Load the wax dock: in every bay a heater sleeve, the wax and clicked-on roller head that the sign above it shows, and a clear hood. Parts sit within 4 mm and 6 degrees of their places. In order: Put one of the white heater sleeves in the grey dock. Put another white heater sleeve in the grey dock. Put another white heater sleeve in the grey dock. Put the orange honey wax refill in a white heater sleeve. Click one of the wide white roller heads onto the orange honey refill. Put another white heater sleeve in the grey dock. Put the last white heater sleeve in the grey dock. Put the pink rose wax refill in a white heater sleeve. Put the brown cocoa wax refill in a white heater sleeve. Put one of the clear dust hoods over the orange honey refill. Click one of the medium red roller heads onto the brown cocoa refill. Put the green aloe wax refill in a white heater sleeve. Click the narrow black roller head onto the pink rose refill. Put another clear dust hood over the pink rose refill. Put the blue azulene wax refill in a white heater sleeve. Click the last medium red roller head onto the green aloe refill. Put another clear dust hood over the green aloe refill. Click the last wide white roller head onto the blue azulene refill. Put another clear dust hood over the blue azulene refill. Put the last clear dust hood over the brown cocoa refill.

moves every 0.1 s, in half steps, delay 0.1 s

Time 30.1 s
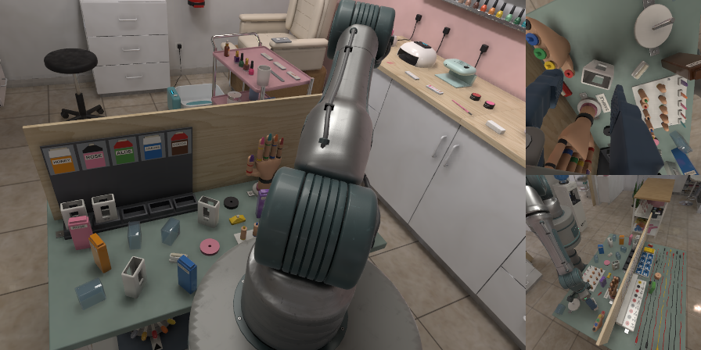C539 R564688481493600501481500402073e552551420

hold
hold
R502524498
R502550500
R502558500
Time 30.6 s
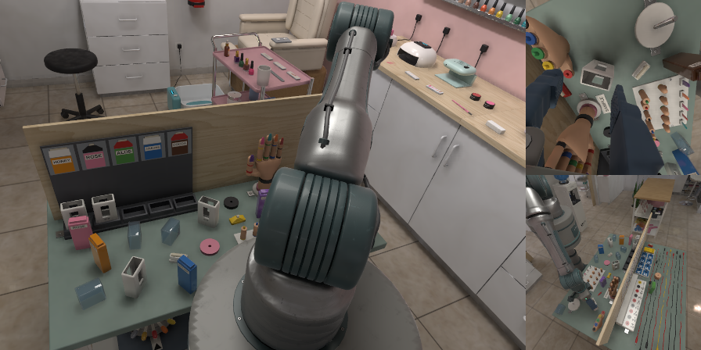C539 R563692481493600501481500402073e552552420

R502546500
R502532498
R500518500502498500482
R500506502
R500500502
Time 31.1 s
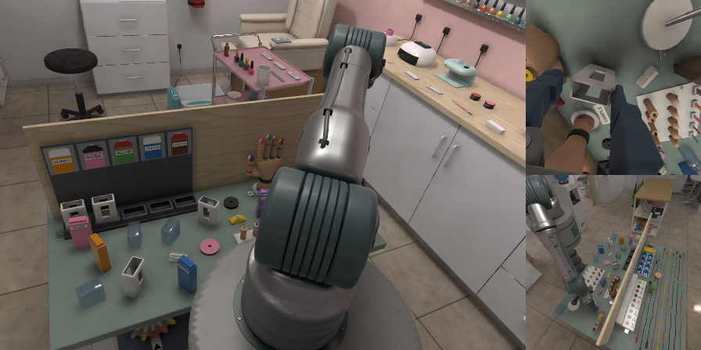C539 R564702481493600501482500402072e552563422

hold
hold
hold
R500498498500500500493
R500498498500500500504
hold
